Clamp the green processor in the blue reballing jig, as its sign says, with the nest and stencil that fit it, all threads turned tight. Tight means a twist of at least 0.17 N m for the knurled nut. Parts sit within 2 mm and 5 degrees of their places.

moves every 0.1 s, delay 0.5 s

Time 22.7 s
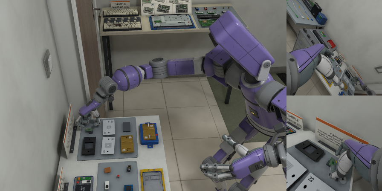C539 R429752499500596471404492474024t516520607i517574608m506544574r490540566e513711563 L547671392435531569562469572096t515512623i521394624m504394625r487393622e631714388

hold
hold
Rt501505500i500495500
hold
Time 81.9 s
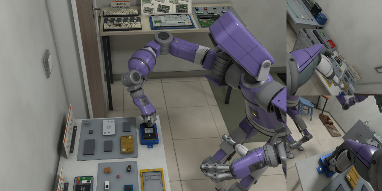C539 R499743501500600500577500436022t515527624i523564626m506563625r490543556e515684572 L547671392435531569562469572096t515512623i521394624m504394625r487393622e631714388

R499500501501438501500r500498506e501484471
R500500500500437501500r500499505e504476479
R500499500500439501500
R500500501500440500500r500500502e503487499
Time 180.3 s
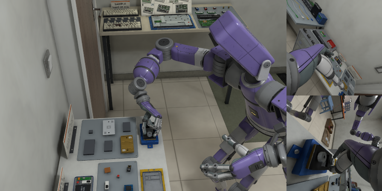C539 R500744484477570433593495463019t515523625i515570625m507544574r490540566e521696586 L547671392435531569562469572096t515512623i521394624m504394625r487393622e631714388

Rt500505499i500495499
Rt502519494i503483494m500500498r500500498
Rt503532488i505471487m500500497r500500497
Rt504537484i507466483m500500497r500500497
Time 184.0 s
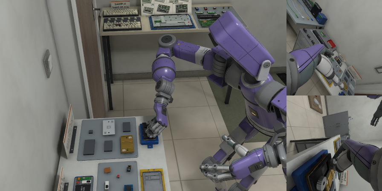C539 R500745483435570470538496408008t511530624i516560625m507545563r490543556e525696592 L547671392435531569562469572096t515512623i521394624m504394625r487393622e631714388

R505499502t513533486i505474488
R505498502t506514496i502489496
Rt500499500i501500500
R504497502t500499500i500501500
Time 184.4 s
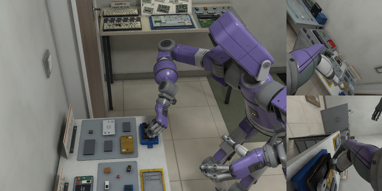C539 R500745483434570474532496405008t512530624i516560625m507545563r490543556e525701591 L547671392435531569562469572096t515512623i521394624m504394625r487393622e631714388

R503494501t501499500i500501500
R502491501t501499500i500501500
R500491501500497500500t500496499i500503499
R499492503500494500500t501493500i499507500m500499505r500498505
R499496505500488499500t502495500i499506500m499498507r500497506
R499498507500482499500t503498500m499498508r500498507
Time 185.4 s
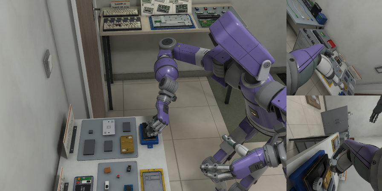C539 R502741484435571471538496407019t512523624i515568625m507544566r490541559e527698594 L547671392435531569562469572096t515512623i521394624m504394625r487393622e631714388

R498500509500475500500
R497499509499475500500
R496500512500468500500
R493500516500456500500
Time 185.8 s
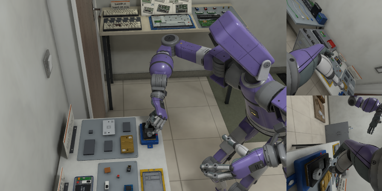C539 R501740487447571454563496422020t515522624i515571625m506543573r490541565e529697597 L547671392435531569562469572096t515512623i521394624m504394625r487393622e631714388

R492500518500447500500e469507453
R491500518500444500500
R493499514501455500500
R496500508501471500500
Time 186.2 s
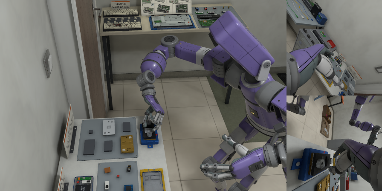C539 R500740490467571437587496450020t515522624i515571625m506543574r490540566e527699593 L547671392435531569562469572096t515512623i521394624m504394625r487393622e631714388

R497501505501480500500
R498502504502483501500
R498501502501484501500e494489480
R498501502501484501500e493475478
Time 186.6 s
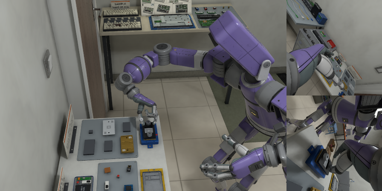C539 R499740498519570431597496522020t515522624i515571625m506543574r490540566e515701572 L547671392435531569562469573096t515512623i521394624m504394625r487393622e631714388

R498502503501485500500e494466475
R498505503501486500500e496467473
R498507503500491501500e498482483
R499509502e499496493
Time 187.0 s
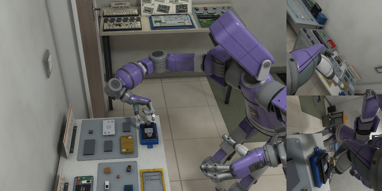C539 R499740500539570440586496551020t515522624i515571625m506543574r490540566e511700562 L547671392435531569562469572096t515512623i521394624m504394625r487393622e631714388

R500508501e499500497
R500507501501500500500
R500503500
hold
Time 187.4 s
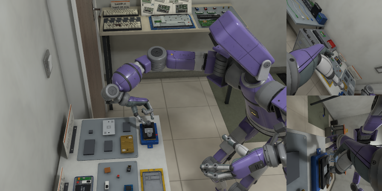C539 R498741502550570450574496567020t515522624i515571625m506543574r490540566e509689552 L547671392435531569562469572096t515512623i521394624m504394625r487393622e631714388

hold
Rt500501500
Rt500505500i500496500
hold
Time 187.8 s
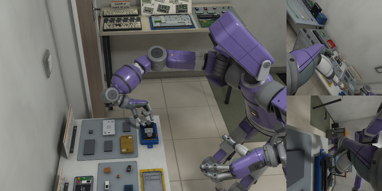C539 R498744502551571451573496569020t515522624i515571625m506543574r490540566e509689551 L547671392435531569562469572096t515512623i521394624m504394625r487393622e631714388

Rt500504500
Rt500504500i500496500
Ri500496500
Rt500504500i500496500
Rt500499500i500496500
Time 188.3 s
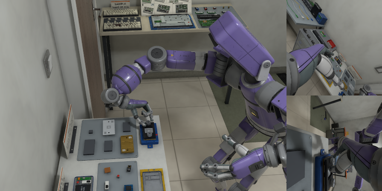C539 R498744502551571451573496569015t515526624i515569625m506543574r490540566e509689551 L547671392435531569562469572096t515512623i521394624m504394625r487393622e631714388

Rt501508498i501491498m500500499
Rt502522492i503479492m500500497r500500497
Rt504534485i506468484
Rt504534485i506468484m500500497r500500497
Rt504534485i507467484m500500497r500500497
Rm500500497
Rm500500497r500500497
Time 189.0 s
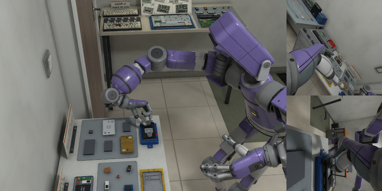C539 R498744502551571451573496569008t515530624i515563625m506543573r490540565e509689551 L547671392435531569562469572096t515512623i521394624m504394625r487393622e631714388

Rm500500497r500501497
R500500500500505500500
R501500501500512500500m500500497r500501498
R502500502500516500500
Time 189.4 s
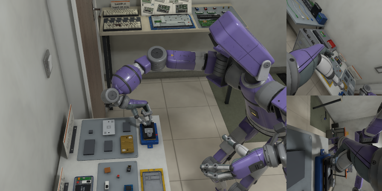C539 R498744502551571451573496568007t515531624i515563625m506543569r490540561e509689551 L547671392435531569562469572096t515512623i521394624m504394625r487393622e631714388

R502500501500517500500m500501497r500501498
R502500501500518499500
R502500501500518500500
R501500500499512500500
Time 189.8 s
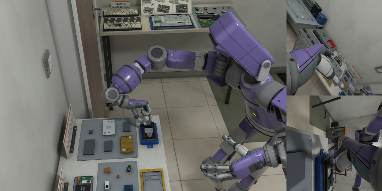C539 R498744502546571447578496562007t515531624i515563625m506543566r490541558e510689555 L547671392435531569562469572096t515512623i521394624m504394625r487393622e631714388

R500499500499505500500
Rt508535484i506469485m500501500r500501500
R500499499500501500500
hold
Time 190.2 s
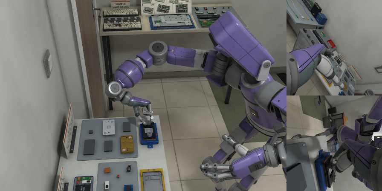C539 R498745502531571437591495541008t513531624i515562625m506544563r490542556e512689566 L547671392435531569562469572096t515512623i521394624m504394625r487393622e631714388

hold
R500500500500505500500
R501500500500512500500
R502500500500516501500
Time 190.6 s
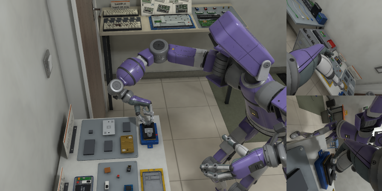C539 R498744502529571435593495537008t513531624i516562625m506545563r490543556e513689568 L547671392435531569562469572096t515512623i521394624m504394625r487393622e631714388

R502500500500517501500
R501500499499513500500
Rt509536483
hold
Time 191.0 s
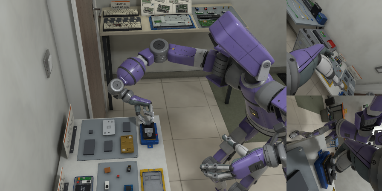C539 R499744502524571434595495529008t513531624i516562625m506545563r490543556e514689571 L547671392435531569562469572096t515512623i521394624m504394625r487393622e631714388

hold
R500500499500507500500
R501500499500514500500
R502500499500517501500
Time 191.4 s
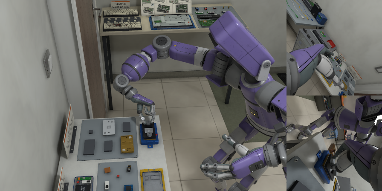C539 R499744502512571430599495513008t513531624i516562625m506545563r490543556e517689579 L547671393435531569562469572096t515512623i521394624m504394625r487393622e631714388

R502500499500516501500e513497522
R501500500500511500500t510536483i505470486
hold
hold
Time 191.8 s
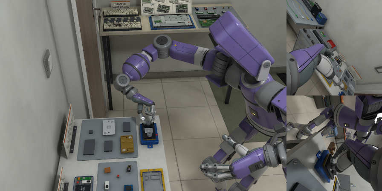C539 R499744502506571430600495504008t513531624i517562624m506545563r490543556e519689582 L547671392435531569562469572096t515512623i521394624m504394625r487393622e631714388

hold
R500500503500499500500t507527489i504477491
R500500503500498500500t502510498i501492498
R499500503500494500500t500499500i500501500
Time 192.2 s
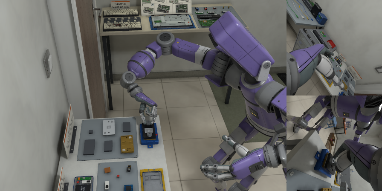C539 R499744501495571429599496488007t514531624i516562624m506545563r490543556e522689588 L547671392435531569562469572096t515512623i521394624m504394625r487393622e631714387

R499500503501489500500t500499500
R498500502501480500500t500499499i500501499
R496501500500471500500t500498500i500501500
R495501499500466500500t501494500i500505500m500500502r500499502
R496500498500466500500i500506500m500501504r500499505
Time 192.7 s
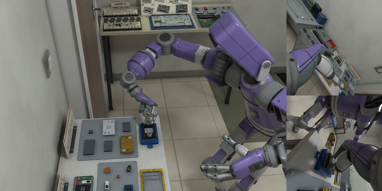C539 R499744502496570429599496491009t514530624i515563625m506545563r490543556e521689586 L547671392435531569562469572096t515512623i521394624m504394625r487393622e631714388

R498500498501474500500t501496500i500505500m500499506r500497506
R499500498501483500500t501499500i500501500m500500506r500498506
R499501500500492500500m500499505r500499505
R500500500500497500500t500501500m500500502
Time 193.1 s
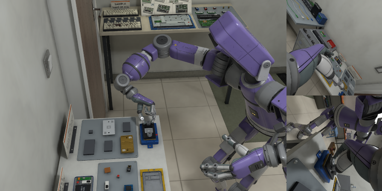C539 R498744502519570432597496523013t513528624i515566625m506545563r490543556e514689572 L547671393435531569562469572096t515512623i521394624m504394625r487393622e631714388

R500500500t500501500m500500502r500500502
Rm500500502
Rt500502500m500499503
Rt500504500i500497500
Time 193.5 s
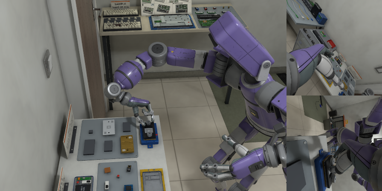C539 R498744502541570442584495554020t515523624i515571625m506545570r490540563e510690559 L547671392435531569562469572096t515512623i521394624m504394625r487393622e631714387

Rt500504500
Rt500504500
Rt500504500i500497500
hold
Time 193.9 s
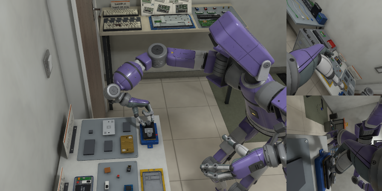C539 R498744502541571442584496555018t515524624i515571625m506544573r490540566e510690559 L547671392435531569562469572096t515512623i521394624m504394625r487393622e631714387

Rt500499500i500497500
Ri500497500
Ri500499500
Rt501514496i501489497m500500499r500500499
Rt503527490i504477491m500500497r500500497
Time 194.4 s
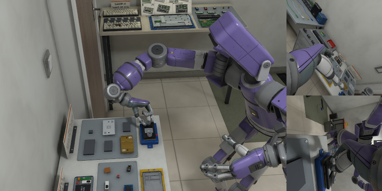C539 R498744502541571442584496555011t515529624i515566625m506543574r490540566e510690559 L547671392435531569562469572096t515512623i521394624m504394625r487393622e631714388

Rt504535485i506468485
Rm500500497r500500497
Ri505468485m500500497r500500497
Rm500500497
Rm500500497r500500497
hold
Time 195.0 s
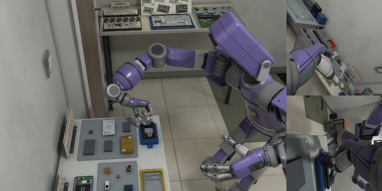C539 R498744502541570442584496555007t515532623i516564625m506544572r490540563e510690559 L547671392435531569562469572096t515512623i521394624m504394625r487393622e631714387

R499500502500501500500m500500497r500501497
R500500503500507500500
R500500504500513500500m500500497r500501498e506496521
R501500505500516500500e508495526
R501500504500518500500
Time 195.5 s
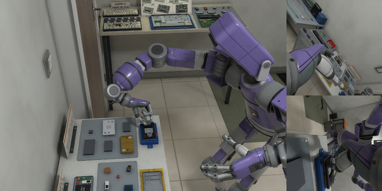C539 R498744502541570442584496555007t515532624i516564625m507544568r490540560e510690559 L547671392435531569562469572096t515512623i521394624m504394625r487393622e631714387

R501500504500518500500t507534484i505470485m500501499r500501499
R501499504500517500500
R501499503500511500500
hold
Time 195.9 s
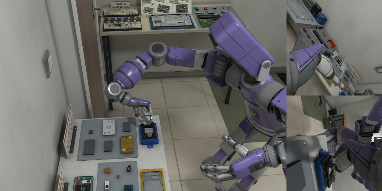C539 R498744502534570438590496544007t513532624i516563625m507544564r490541557e512689566 L547671392435531569562469572096t515512623i521394624m504394625r487393622e631714388

Rt509535484i505471487r500501500
hold
R500499501500502500500
R501500501500508500500
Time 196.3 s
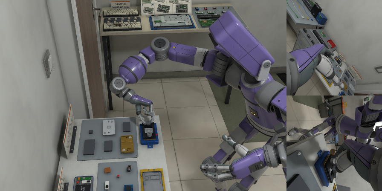C539 R499745503518571432598495521008t512531624i516562624m507545563r490542556e516689575 L547671392435531569562469572096t515512623i521394624m504394625r487393622e631714388

R502500500500514501500
R502499500499516501500t511535484
R502499500499516500500
R501500500500511500500
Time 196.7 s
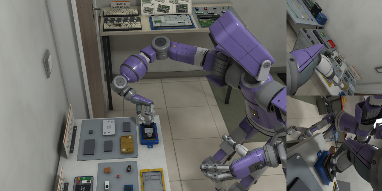C539 R499745503517571431598495519008t512531624i516562624m507545563r490543556e516689576 L547671392435531569562469572096t515512623i521394624m504394625r487393622e631714388

hold
hold
hold
Rt512536482i504473487
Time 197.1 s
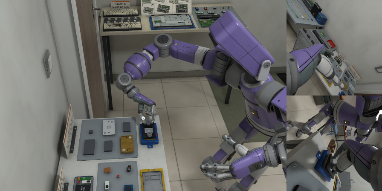C539 R499745502503571429600496499008t512531624i517562624m507545563r490543556e520689584 L547671392435531569562469572096t515512623i521394624m504394625r487393622e631714388

R499500501
hold
Rt513536483i504473488
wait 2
R500500501500508500500
R501500500500514500500t514536482
R501500500500518500500
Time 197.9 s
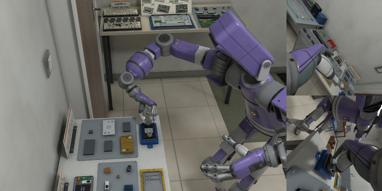C539 R499745502500571429600496496008t512531624i517562624m507545563r490543556e521689585 L547671392435531569562469572096t515512623i521394624m504394625r487393622e631714388

R501500500499517500500
R501500500499511500500
R502500503500504500500
hold
R501501504
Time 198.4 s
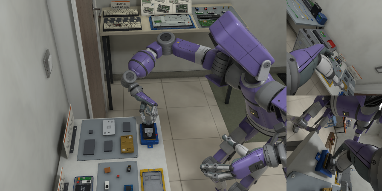C539 R499744502490571430598495481008t513531624i517562624m507545563r490543556e524690591 L547671392435531569562469572096t515512623i521394624m504394625r487393622e631714388

Rt509527489i503478491
Rt503509498i500492498
R501501504501498500500t500499500i500501500
R500500503501492500500t501499500
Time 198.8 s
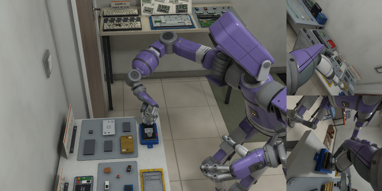C539 R498744501483570431596496472007t515532624i516563624m507545563r490543556e526691593 L547671392435531569562469572096t515512623i521394624m504394625r487393622e631714388

R498500502500484500500t502499500i501501500e486494482
R496501501500471499500t501499500i500501500
R494501500501459500500t501495500i500504500m500500502r500499502
R494501498500453500500t501494500i500506500m500499506r500499505
R495500497500453500500i499505500m500498507r500497506e473500428
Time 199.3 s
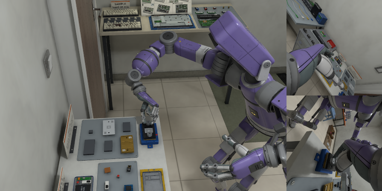C539 R499744502486571431597496477011t514529624i516565625m507545563r490543556e526690592 L547671392435531569562469572096t515512623i521394624m504394625r487393622e631714388

R497500497501463500500t500498500i499502500m500499507r500498507
R498499497501477500500i499499500m500500505
R499500499500488500500i500498500r500500503
Rr500500502
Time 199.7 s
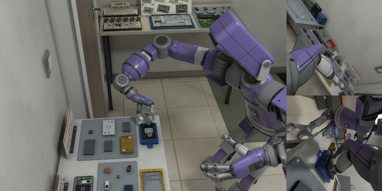C539 R498745503523570433596496529017t515525624i516569625m507544566r490542558e514689572 L547671392435531569562469572096t515512623i521394624m504394625r487393622e631714388

Rt500501500m499500501
hold
Rt500502500i500499500
Rt500504500i500497500
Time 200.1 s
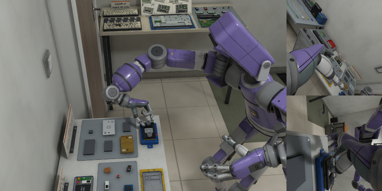C539 R498744502547570447578496563019t515523624i515571625m507543573r490540565e510689554 L547671392435531569562469572096t515512623i521394624m504394625r487393622e631714387

Rt500504500
Rt500504500i500496500
Rt500504500
Rt500504500i500496500
Ri500496500
Rt500504499i500495499
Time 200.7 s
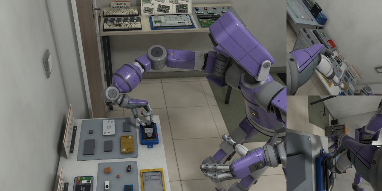C539 R498745502547570447577496563015t515526624i516569625m506543574r490540566e510689554 L547671392435531569562469572096t515512623i521394624m504394625r487393622e631714388

Rt501518494i502483494m500500498r500500498
Rt503530487i505471487m501500497r500500497
Rt504534484i506468484m501500497r500500497
Ri506467484m500500497r500500497
Rm500500497r500500497
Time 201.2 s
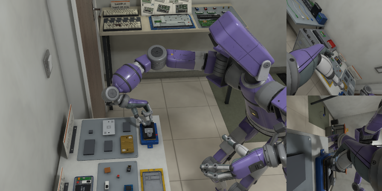C539 R498745502547570447577496563008t515531624i515565625m506543573r490540566e510689554 L547671392435531569562469572096t515512623i521394624m504394625r487393622e631714388

Rm500500497r500500497
Rm500500497r500500497
R500500500500501500500
R501500501500507500500m500500497r500501497
R502500501500514500500
